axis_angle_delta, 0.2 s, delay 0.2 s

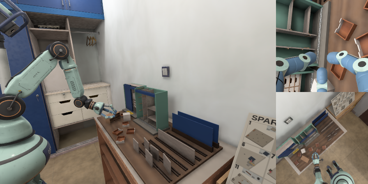R 522 -9 144, 77 -46 -45, -28 38 -88, 21, tips 0 -19 147, 15 9 147, -16 9 146. Base. Camera 249 -850 476, 49 85 -21, 85 -51 -8

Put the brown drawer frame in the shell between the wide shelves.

position: 1.6 3.7 -0.9; rotation: 0.72 0.62 -0.32 27.3; gripper: 2.1; thumb: 0.0 -0.1 0.0; index: 0.0 0.0 0.0; middle: 0.0 0.0 0.0
base: 0.0 0.0 0.0
